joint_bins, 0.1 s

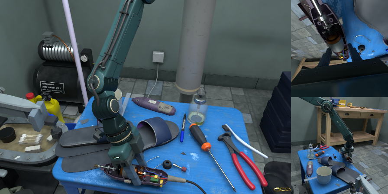R joints 28 105 41 -32 31 84, 532 -136 52, 19 41 -89, -98 12 -16, 53. Camera 894 -66 624, -77 -12 -63, -15 99 0

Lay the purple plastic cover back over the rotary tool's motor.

128 126 131 128 127 127 99
